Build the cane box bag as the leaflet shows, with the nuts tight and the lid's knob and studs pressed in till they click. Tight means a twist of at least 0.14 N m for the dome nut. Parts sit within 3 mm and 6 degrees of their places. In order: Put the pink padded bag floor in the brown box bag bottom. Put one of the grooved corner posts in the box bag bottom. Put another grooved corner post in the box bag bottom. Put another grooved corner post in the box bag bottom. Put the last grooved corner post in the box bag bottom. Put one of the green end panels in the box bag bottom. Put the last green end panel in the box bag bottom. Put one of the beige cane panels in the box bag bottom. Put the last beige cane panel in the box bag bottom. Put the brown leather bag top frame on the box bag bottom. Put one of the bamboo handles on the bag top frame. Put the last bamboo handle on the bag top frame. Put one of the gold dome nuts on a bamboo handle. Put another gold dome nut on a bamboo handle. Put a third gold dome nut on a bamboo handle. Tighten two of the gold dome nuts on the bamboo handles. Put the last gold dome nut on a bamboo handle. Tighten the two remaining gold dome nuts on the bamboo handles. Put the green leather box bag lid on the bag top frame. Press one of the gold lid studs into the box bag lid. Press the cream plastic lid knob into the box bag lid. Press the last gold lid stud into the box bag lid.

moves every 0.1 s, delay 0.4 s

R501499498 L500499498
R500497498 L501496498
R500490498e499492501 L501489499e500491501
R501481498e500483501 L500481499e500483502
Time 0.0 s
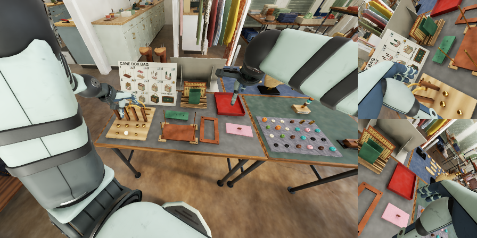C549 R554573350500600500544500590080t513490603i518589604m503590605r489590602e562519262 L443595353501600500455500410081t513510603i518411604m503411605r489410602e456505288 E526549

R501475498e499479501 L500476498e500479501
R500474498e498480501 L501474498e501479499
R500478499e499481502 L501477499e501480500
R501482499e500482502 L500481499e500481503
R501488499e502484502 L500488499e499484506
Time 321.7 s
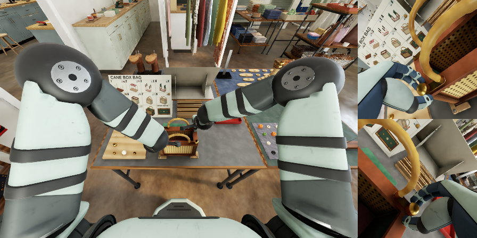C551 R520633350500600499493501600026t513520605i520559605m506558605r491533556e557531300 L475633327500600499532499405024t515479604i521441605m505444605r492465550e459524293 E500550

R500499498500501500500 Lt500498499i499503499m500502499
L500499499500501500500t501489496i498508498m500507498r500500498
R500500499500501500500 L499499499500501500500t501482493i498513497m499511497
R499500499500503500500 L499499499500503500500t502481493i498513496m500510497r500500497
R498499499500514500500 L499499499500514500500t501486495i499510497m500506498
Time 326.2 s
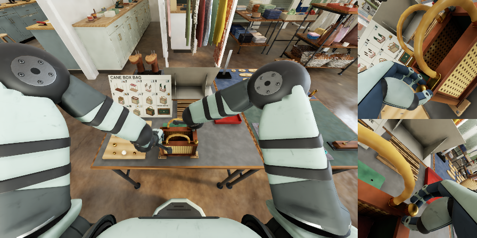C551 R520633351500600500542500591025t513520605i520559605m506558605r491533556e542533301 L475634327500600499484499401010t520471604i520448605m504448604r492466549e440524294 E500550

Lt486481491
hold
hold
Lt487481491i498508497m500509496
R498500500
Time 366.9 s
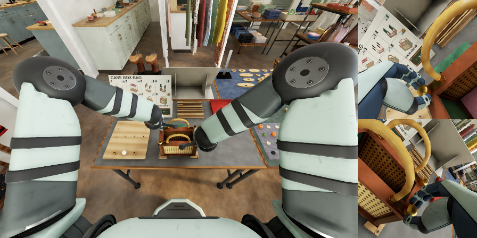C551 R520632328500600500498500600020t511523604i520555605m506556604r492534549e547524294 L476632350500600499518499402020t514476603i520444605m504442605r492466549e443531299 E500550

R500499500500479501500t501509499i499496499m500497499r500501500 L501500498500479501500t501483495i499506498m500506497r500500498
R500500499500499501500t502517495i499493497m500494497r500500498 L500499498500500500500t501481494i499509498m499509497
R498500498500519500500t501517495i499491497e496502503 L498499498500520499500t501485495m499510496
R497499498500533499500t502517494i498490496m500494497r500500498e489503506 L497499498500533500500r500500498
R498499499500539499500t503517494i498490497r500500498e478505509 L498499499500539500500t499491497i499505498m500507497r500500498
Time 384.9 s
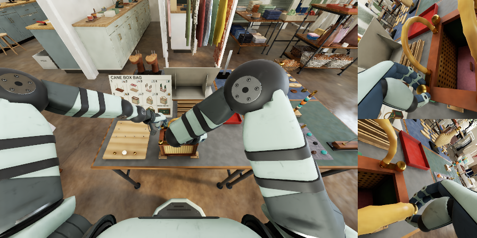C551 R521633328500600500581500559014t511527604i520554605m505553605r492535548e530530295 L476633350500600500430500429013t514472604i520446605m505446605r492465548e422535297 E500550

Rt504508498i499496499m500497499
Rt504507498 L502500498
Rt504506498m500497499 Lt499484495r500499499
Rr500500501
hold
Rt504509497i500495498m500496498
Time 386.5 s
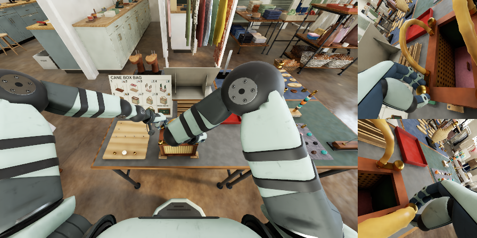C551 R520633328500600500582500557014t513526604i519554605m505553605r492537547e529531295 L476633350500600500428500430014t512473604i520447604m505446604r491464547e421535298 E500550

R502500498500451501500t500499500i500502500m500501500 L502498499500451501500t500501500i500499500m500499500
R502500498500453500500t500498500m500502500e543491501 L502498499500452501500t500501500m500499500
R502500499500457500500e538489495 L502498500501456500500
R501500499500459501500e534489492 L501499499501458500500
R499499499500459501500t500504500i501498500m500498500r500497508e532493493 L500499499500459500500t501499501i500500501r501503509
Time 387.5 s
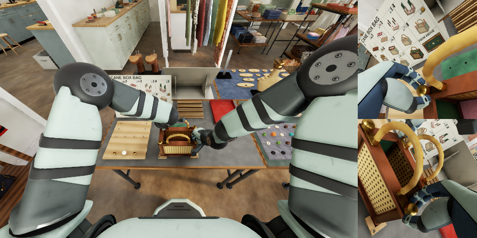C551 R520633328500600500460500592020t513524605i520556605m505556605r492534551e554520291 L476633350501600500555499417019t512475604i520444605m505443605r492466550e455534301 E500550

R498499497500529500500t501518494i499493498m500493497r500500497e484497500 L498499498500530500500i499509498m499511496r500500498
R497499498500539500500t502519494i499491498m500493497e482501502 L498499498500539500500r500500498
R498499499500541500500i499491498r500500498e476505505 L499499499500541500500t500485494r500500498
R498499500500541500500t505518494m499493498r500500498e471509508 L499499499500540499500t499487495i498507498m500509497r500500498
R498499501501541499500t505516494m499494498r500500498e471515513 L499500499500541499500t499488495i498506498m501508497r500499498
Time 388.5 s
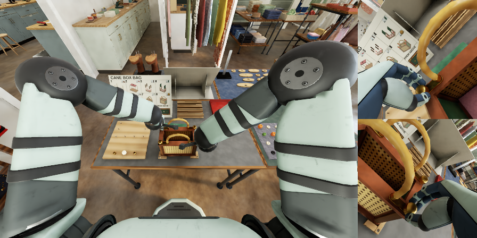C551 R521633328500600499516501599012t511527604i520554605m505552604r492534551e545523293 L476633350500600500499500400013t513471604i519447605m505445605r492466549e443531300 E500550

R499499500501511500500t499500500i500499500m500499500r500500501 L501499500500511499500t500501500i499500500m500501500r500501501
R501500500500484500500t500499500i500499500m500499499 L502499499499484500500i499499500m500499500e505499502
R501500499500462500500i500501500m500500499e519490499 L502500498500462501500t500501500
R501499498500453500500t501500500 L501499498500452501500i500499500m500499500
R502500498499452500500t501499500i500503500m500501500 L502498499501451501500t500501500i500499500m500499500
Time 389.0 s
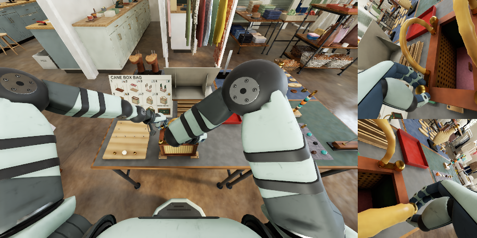C551 R521632328500600500581500559015t511527604i520555605m505554605r492534549e530530294 L476633350501600500430501428014t513472604i520447605m505444605r492465547e423534297 E500550

R502500499499453501500m500501500e544490500 L502499500501453501500m500499500
R501500499500456501500t500498499i500501500e539488495 L502499500501456500500
R500499499500459501500e533489492 L501499499500458500500m500500499
R500499499500460500500t502503500i500497500m500498501r500500505e531493493 L500499498500459500500t500499500i500501500m500503500r500501507
R500499499500459500500t502502500i500499500m501500500e526498497 L500500499500459500500i500503500m500504500
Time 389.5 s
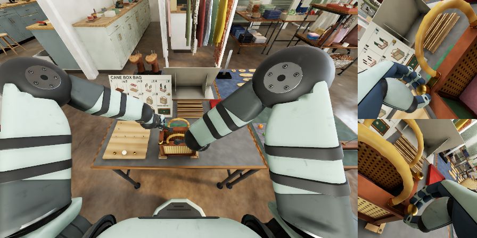C551 R520633328500600499520501598019t511523605i520556605m505555605r492534550e540525294 L476633350500600499497499400019t513475604i520444605m505443605r492466548e437531299 E500550

R499499500500459501500t501499500e518502501 L500500499500459500500i500499501
R499499500500472501500t500501500i500498500r500500502 L500500498500473500500t500496499i500501500m500501499
R500499500500492501500t500504499m500497499e501502501 L500500498500493500500t501489497i499504499m500504498r500499498
R499499498500514500500t501513497i499494498m499494498r500500498e490498499 L499499498500515500500t502482494i499508497m500508496r500500497
R498499497500531499500t502518494i499491497m499491497e485498499 L498499498500532500500t502485494i499508497
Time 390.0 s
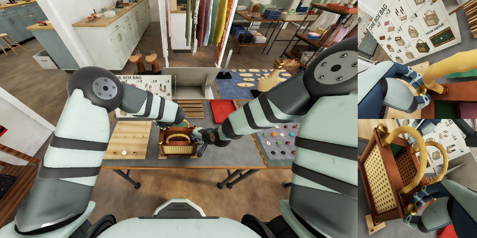C551 R521633328501600500446500584018t513524604i520555605m505555605r492534554e557520290 L476633350501600500569499427018t513475604i520445605m505444605r492467554e459536301 E500550

R498499498500539500500t502517494e480501502 L498499498500539500500t500490497i499506498m500507498r500500498
R498499499500541500500i499491497m500493497r500500498e474505505 L498499499500540500500t499489496m500507498r500500498
R498499500500540500500t504516495m500493498r500500498e471510509 L499499499500540499500t499491497m500506498r500500498
R498498501501541499500i498490497r500500498e471515512 L499499499500541499500t499490497r500500498
R498498501501545499500r500500498e465515509 L499499500500544499500i500505499r500500498
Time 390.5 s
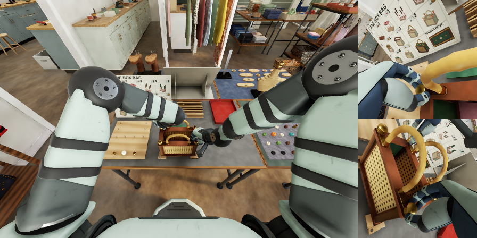C551 R521633327500600500458500591013t511527603i520554605m505552604r492534553e556520290 L476633349500600499557499418013t514470603i520446605m505444604r492467553e459536301 E500550

R498498501501549500500 L499499499500547500500t499489496r500500498
R498499500501551500500t505515495i498493498m500495498r500500498 L499500499500550500500r500499498
R498499500501552500500t505513496i499494498m500496498r500500498 L500500499500551499500t500486495i499506499m499507498
R498499500500536500500t505512496 L500499500500536499500t500484494i499507498m499509497
R499499500500514500500t505511497i499494498m500496498r500501498 Lt500486495i499506498m500508497r500499499
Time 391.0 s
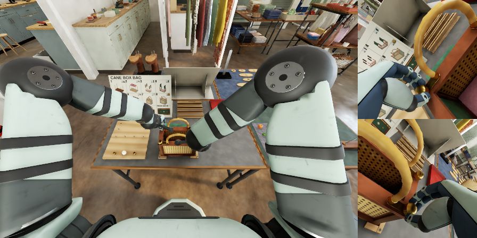C551 R521633328500600499536501593013t511526604i520553605m505551604r492534551e540525294 L476633350500600499480499402014t514471604i520447605m505444604r492466550e437531299 E500550

Rm500495498 L502500499500503500500t500488496i499505498m500507498
Rt505512496i498492498m500494498 Lt500490497i499503499m500506498
Rt505513496r500501499 L501499498500500500500t500489496r500499499
hold
R501500499r499501500 L501500499t500490496
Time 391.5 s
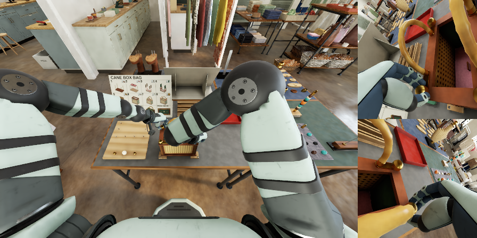C551 R521633328500600500582500557013t511527604i520554605m505552604r492534548e529530294 L476633350500600500428500430013t513471603i520447605m505444605r492465548e422535298 E500550

hold
R500499500
hold
Rt503513496m500496498 Lt500490497m500505498
R499500500500498500500t501506498i500496499m500498499 L501499499500498500500t500495499i500502500m500503500
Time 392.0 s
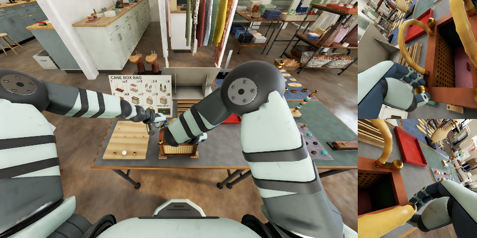C551 R521633328500600500582500557013t513527604i520554605m505551604r491536547e529530295 L476633350501600500428500430013t513471603i519447605m505444605r492464547e422535298 E500550

R499500500500496500500t500499500i500501500m500500501 L501499499500495500500t500501500i500499500m500500501
R499499500500483500500m500501500 L501500499500482501500m500499500
R499499500500464501500i500501500 L501500499500464501500
R501499499500453501500t501500500i500501500m500500499 L501499499500453500500t500500499i500499500m500499499
R502500499500452500500t501499500i500502500m500500499 L502498499500451500500i500499500m500499500
R502500499500453500500t500499500m500501499e542491502 L502498500501453501500m500499500
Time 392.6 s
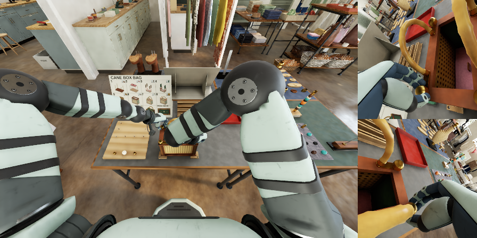C551 R521633328500600500581500559015t512526604i520554605m505552605r491536547e529530294 L476633350501600500431500428015t513473604i520447605m505444605r492464547e422535298 E500550

R501500499500456501500e540489496 L501499500501456501500
R501500499500459501500e534489492 L501499499500458500500t500499500m500501500
R500499499500460500500t499502500i500497500m500499501r501498508e531493493 L500499499500459500500t500504501i500501500m501502500r500502509
R499498499500459500500t500503500i500498500m500501501e531499498 L500500499500459500500i500503500m501504500
R499499500500459501500t500510498i500495499m500497500r500499505 L500500498500459500500t500504501i500499500m500504500
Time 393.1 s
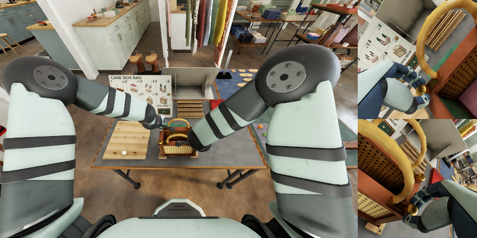C551 R520633328500600500513500599020t513523604i520556605m505554604r491536547e543524293 L476633350500600499504499400018t513474603i520444605m505442605r492464547e442531300 E500550

R500499500500471501500t501517494i499492497m500493497r500501499 L500500498500472500500t500498500i500501500m500501500
R501499500500490501500t502519493i499491497m500492497r500500498 L501500498500491500500t501490498i499504499m500504498r500500499
R499499499500511500500t501518493i499490497m500493497r500500498e496500501 L499500498500512500500t502482495i499508498m500508496r500500497
R498499499500528499500t501517494r500500498e489500502 L498499498500529500500t502483494i499508497m499510496
R498499499500536499500i498490497r500500498e479501504 L498499498500537500500t501486495i499509497m499510496r500500498
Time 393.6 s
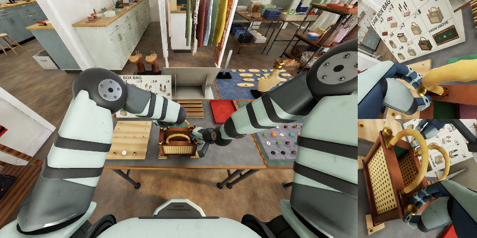C551 R520633328500600500440500580018t513524604i520554605m505555605r492534554e561521291 L476633350501600500573499432021t512478604i520445605m506444605r492466555e462538302 E500550

R498499500500539500500t503517494r500500498e463500504 L498499499500538500500r500500498
R498499500500539500500i498491497r500500498e459504506 L499499499500539500500t499486495i499508498m500509497r500500498
R498499500500539499500e467512511 L498499499500539499500i499507498r500500498
R499499500500543499500t504517494r500501498e467516511 L499499499500542499500m500508497r500500498
R499498501501547500500 L499500499500546500500
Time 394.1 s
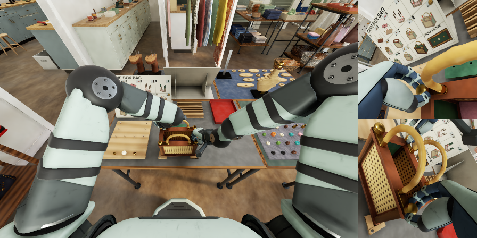C551 R521633327500600500461500592013t512527604i521553605m505553604r492534551e560522292 L476633350500600500554500416013t515471603i520447604m505445605r492466552e457534301 E500550

R499498500501550499500 L499500499500549499500r500500498
R499499500500552499500 L499500499499551499500
R499499500500542500500t502509498i499496499m500497499 L499500500500541499500t499492497i499503499m500504498
R500499499500519500500t500501500i500499500m500499500 L500499500t500499500i500501500m500501500r500500501
R501500499500492500500t501499500i500501500m500500499e503500502 L501499499500492500500t500501500i500499500m500499500e500501501
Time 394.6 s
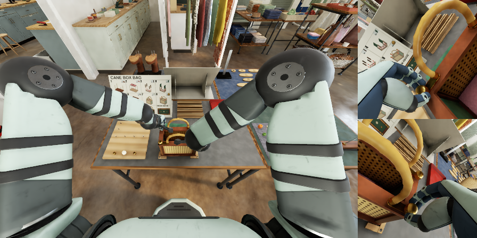C551 R520633328499600500538501593013t512527604i520553605m505553604r492535548e540526295 L476633350500600500478500402013t514472603i520448604m504445605r492466550e434531299 E500550

R501500498500468500500t501499500m500500499 L501499498500468501500
R501500498500455500500i500501500m500501500 L501500498500455501500t500500499i500499500m500499500
R502500499500451500500t501500500i500502500 L502499499500451500500i500499500m500499500
R502500499499452500500t500499500i500501500m500501500 L502499500500451500500
R502500499500455500500e543489496 L502499500500454500500
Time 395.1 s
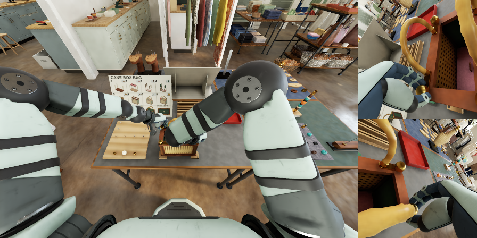C551 R521633328500600500576500565016t511525604i520554605m505554605r492535548e532530295 L476633350501600500436500423015t514473604i520447605m504444605r492466549e423534297 E500550

R502500499500459501500t499500499e535487490 L502499500500458501500t500499500m500501500
R500499499500460501500t501500500i500499500m500499501r500499508e533491490 L500499499500460501500t499504501m501501500r500500506
R499499499500459500500i500497500m500497501e530496493 L499500498500459500500i500503500m501504500
R499499500500459500500t501499501i500499501m500499501e520500497 L499500499501458500500t499500500i499500500m501501499
R499498500500468501500t501508499i499497500m500498499r500500501e513502501 L500500498500468500500t500491498i499503499m500504498r499500500
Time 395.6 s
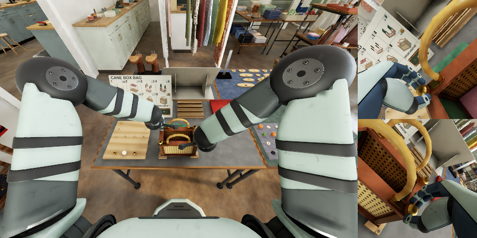C551 R520633328500600500499500600020t512523604i520555605m505556604r492535548e549524294 L476633350501600499517499401018t514475603i520445605m504443605r492466549e446531300 E500550

R500498500500486501500t501516496i499493498m499494497r500500497 L500499498500487500500t501483495i499506498m500507497r500500497
R499500499499507500500t502521493i498490497m499491496r500500497 L499499498500508500500t501483495i499508498
R498500498499526500500e487499500 L499499498500526500500i499508498m500509497
R498499498500537500500i498490497m500494498r500500498e484501502 L498499498500537500500i499508498m499510497r500500498
R498499499500540500500t503516495m500495499r500500498e477504506 L498499499500540500500r500500498
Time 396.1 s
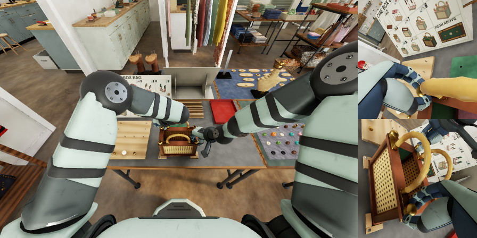C551 R520633328500600501434500575018t513523605i520554606m505554605r492534555e561521290 L476633350501600500578499438018t513475603i520445605m505444605r492466555e463539302 E500550

R498499500500540500500t503515495i499491497r500500498e470509509 L499499499500540500500r500500498
R498499500501540499500t503512496i499493498m500496499r500500498e470514513 L499499499500540499500t500486495r500500498
R498499500501543499500t503510497i499495498m501498499r500500498e466517512 L498500499500542499500
R498499500501547500500t503508498i499496499m501499499r500501498 L498500499500546499500r500499498
R498499500501550500500t503508498r500501498 L499500499500549500500
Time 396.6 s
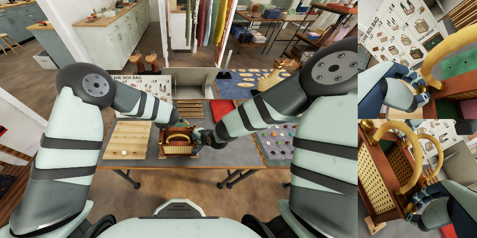C551 R520633328499600499474501597013t512527604i520553605m505552604r492534551e554521292 L476633350500600499542499409013t514472603i520447605m505445605r492466551e454533300 E500550

R498499500500553499500e468517504 L499500500500551500500
R499499500500544500500t503509498i499495499m500497499r500501499 L499500500500543499500
R499499500500523500500t504509498i499494498r500501499 L500500500500523499500t499486495i499506498r500499499
Rt504510498m500495499
Rt504509498
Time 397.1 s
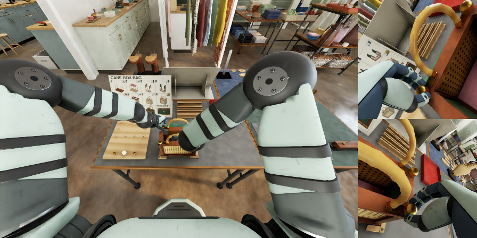C551 R521633328499600500554500584015t511526604i520553605m505553605r492535549e535528295 L476633350500600500461500408013t514472603i520448604m504446605r492465548e429532298 E500550

Rm500496498
Rt504507498i499495499m499497499
Rt504506498i500496499
R500500499500499500500t502503499i500498499m500499499 L500500499500499500500t499492497i499503499m501504498
R500500499500496500500t500501500i500499500m501500500 L500500499500496501500t500499500i500501500m500501500
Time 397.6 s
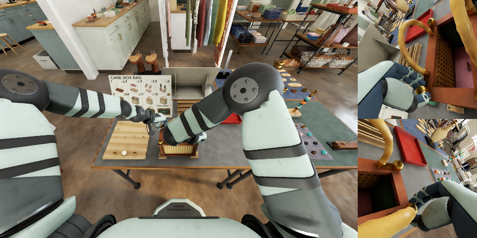C551 R520633328500600500583500556014t511526604i520554605m506553605r492536547e530532296 L476633350501600500428501431013t514472603i520448604m504446605r492464547e422535298 E500550

R500499500500485500500t499500500i499500500 L500499499500485501500t500501500i500499500m500499500e505499501
R500499500500468501500t500499500i500501500m500501500 L501499500500467500500
R501500499500455500500m500501500 L501499499500455500500t500500499i500499500m500499500
R502500498500451500500t501499500i500502500 L502499499500452501500t500500499i500499500m500499500
R502500498500452501500t500498500i500503500m500502500 L502499499500452501500
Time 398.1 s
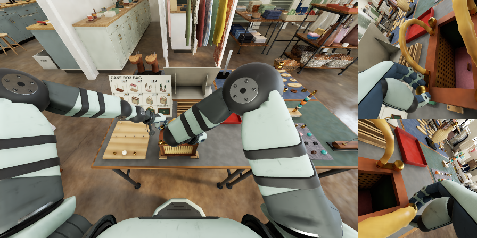C551 R521633328500600500581500558016t511526604i520554605m505554605r492536547e530532296 L476633350500600500430500429014t514473603i519448604m505445605r492464547e423535298 E500550

R502500499500455501500t500497500e543489496 L502499499501454500500
R502500499500459500500t500498500e534487490 L502499499501457500500
R500499499500460500500t501503500i500497500m500497500r500498508e532490490 L500499499500459500500t499504501m501501500r500502508
R499499499499459500500i500498500m500499500e532496494 L499500499500459500500t499503501i500499500m501500500
R499498500499459501500t502510498i500495499m500496499r500498506e538505499 L500500499500459500500t499495500i500502500m501504499r500501506
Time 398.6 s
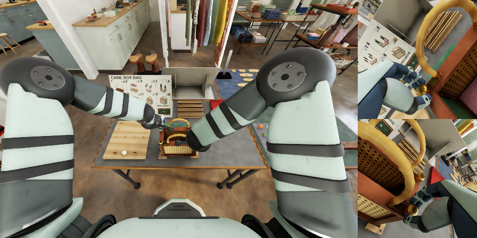C551 R520633328500600500516500599020t512523605i520556605m505556605r492536547e546526295 L476633350500600499500499400018t514475603i520445605m504444605r492464547e441531300 E500550

R500499500500468501500t501503500i500497500m500498500r500500503 L501500498500468500500t500486497i499506499m500506498r500500499
R500499500500486501500t501506498i500497499m500497499r500500501 L501500498500487500500t501482495i499509498m499509497
R499499499500507500500t501512496i499494498m500495498r500500498e501502502 L499500498500508500500
R498499498500525500500t501519494i498491497m499492497e494502504 L498499498500526500500t502486495i499509497m500512496r500500498
R498499498500535500500t502518494e484503506 L498499498500536500500t501489496i499507498m500510497r500500498
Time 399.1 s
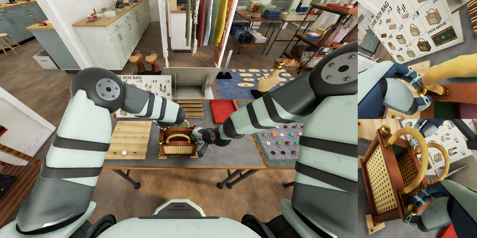C551 R520633328501600500442501582018t512524605i520555605m505555605r492534554e563522291 L476633350501600500571499430020t513477604i520445605m505444605r492466554e462538302 E500550

R498499499500538500500t503518494i499491497r500500498e465500506 L499499498500538500500t499490497i499506498m500508497r500500498
R498499500500538500500t504517494i499490497m500493497r500500498e457503507 L499499499500538500500t499491497i499505499m500507498r500500498
R498499500500538499500t503515495i499491498r500500498e459508509 L499499499500538499500r500500498
R498498500501540499500t504514495i499492498m500495498r500500498e458510507 L499500499499539499500t499490497m500506498r500499498
R498498500501545500500t504513496i499493498r500500498 L499500499499544500500
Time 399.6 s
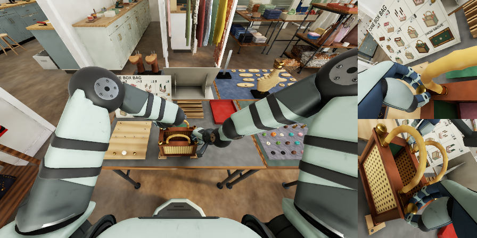C551 R521633327500600500459500591013t511527604i520554605m505552604r492534553e563524292 L476633350500600500556500417013t515472603i520447605m505445605r492466551e457535301 E500550

R499499500501549500500t504511497i499495498m500497499r500500498 L499500499500548500500
R499499500500551499500t504509497r500501498 L499500499500550499500t499488496m500507497r500499499
R499499500500548499500t502507498i499497499m500498499 L499500499500547499500t499491497i499503499m500505498
R499499500501526500500t501502500i500499500m500499500r500500501 L499500500500526500500t500498500i500501500m500501500
R500499500500500500500t500499500i501500500m500499500 L500500500500500500500t500501500i500499500m500499500r500501501
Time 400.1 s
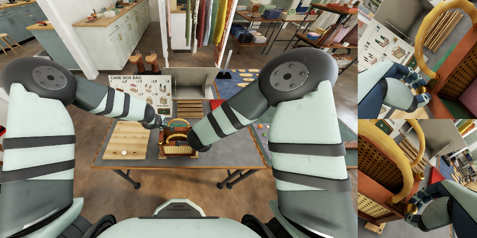C551 R520633328499600500532501595013t511526604i520553605m505552604r492534550e541526295 L476633350500600499483499401013t514473604i520448605m505446605r492465548e436531299 E500550

R501499499500475500500m500500499 L501500498500474501500e511497502
R501500499500458500500t501499500i500501500m500500499 L501500498499457501500t499501500i500499500m500499500
R501500498500452500500t501500500m500501499e535489502 L501499499500452500500i500499500m500499500
R502500498499451501500t500498500i500503500m500502500 L502499499501451501500t500502500i500499500m500498500
R502500499500454501500m500502500e544489497 L502499499500453501500m500499500
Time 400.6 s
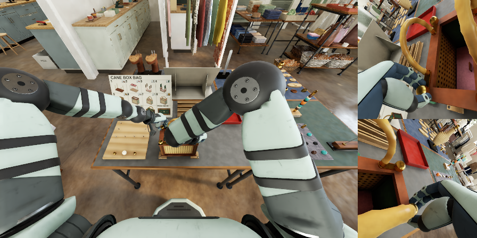C551 R521633328500600500578500562016t510525604i520554605m505554605r492534549e530531295 L476633350501600500433501426015t514474604i520447605m505445605r492464547e423534297 E500550

R502500499500458500500i500502500e533486490 L502499499500457500500
R500499498500460500500t501502500i499499500m501500501r500500506e531489490 L501499499500459500500t499500500i500501500m500501500r500501507
R498499499500459501500t501504500i499496500m501496501e531494493 L500499498500459500500t499497500i500502500m500504500
R499498500500459501500e535502498 L500499499500459500500i500501500m500502500
R500498500500463500500t501506499i500498500m500498499r500500501 L500500499500464501500t500491498i499505499m500504499r500500501
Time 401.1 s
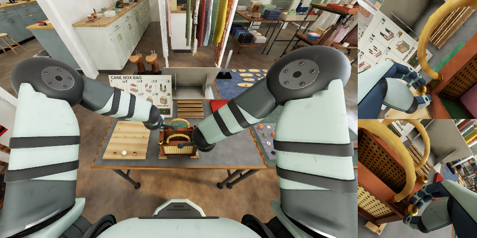C551 R520633328500600500505500600021t511522604i521556605m505556605r492534550e548524294 L476633350500600499512499401020t514476604i520445605m505443605r492465548e444531300 E500550

R500499500500480500500t501513496i499496498m499496497r500500498 L501500498500481501500t501485495i498508497m500507497r500500497
R500500499500501501500t502519493i499493497m499494496 L500500498500502500500t502483494i498509497m500509496r500500497
R498499499500520500500t501511497i499495499m500497499r500500497e497502503 L498499498500521499500i499510497m500512496
R497499499500533499500t501511497i499494499e490503505 L498499498500534499500i499510497m500511496r500500498
R498499499500537500500t502514496i499493498m500496499r500500498e470501505 L499499498500538500500r500500498
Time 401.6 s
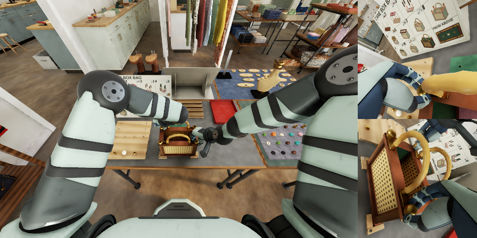C551 R520633328500600500436500577017t512524605i520554605m506554606r492534555e565523291 L476633350500600500577499436017t513474604i520446605m505444606r492466555e463539302 E500550

R498499499500538500500t503516494i499492497m500495498r500500498e458501506 L499499499500538500500r500500498
R498499500501538499500t504515495r500500498e459507509 L499499499500538499500t500485495i499508498r500500498
R498499500501539499500t504515495i498491498m500494498r500500498e459510508 L499499499500539499500t499489496i499506498m500507497r500500498
R499498500501544500500i498492498r500500498 L499500499500542500500t499491497i499504499m500505498r500499498
R499498501501548500500 L499500499500546500500t499492497i499503499
